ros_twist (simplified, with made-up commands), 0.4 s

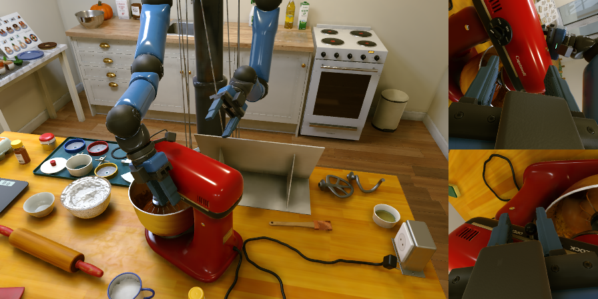R 800 -231 265, 32 37 -87, -58 -65 -49, 36. L 612 -72 352, 80 -52 -29, -12 -62 78, 65. Base. Camera 1371 -195 837, -79 14 -60, 17 98 1

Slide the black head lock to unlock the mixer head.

right_twist: {linear: {x: -0.044, y: -0.069, z: 0.138}, angular: {x: -0.11, y: -0.32, z: 0.22}}
right_gripper: {position: 0.060}
left_twist: {linear: {x: 0.001, y: -0.001, z: 0.000}, angular: {x: -0.01, y: -0.02, z: 0.00}}
left_gripper: {position: 0.065}
cmd_vel: {linear: {x: 0.002, y: 0.001}, angular: {z: 0.006}}
